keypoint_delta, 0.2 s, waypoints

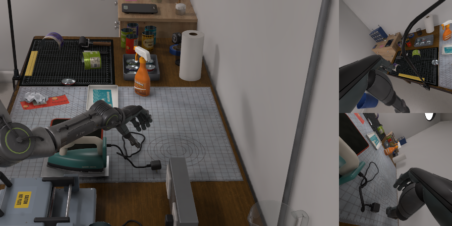R -59 965 1556, 51 84 18, 7 -25 97, 62, tips 18 16 148, 25 95 149, 5 95 149, -15 97 145, -33 99 130. L -791 656 2287, 0 100 0, -64 0 -77, 114, tips 18 13 147, 25 -124 148, 5 -124 149, -15 -125 145, -33 -123 122. Camera 1892, 3 49 87, 100 -5 0

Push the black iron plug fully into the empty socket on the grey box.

R496556515542470479517496493t500500500i500500500m500500500r500500500l500500500 L500500500500500500500500500
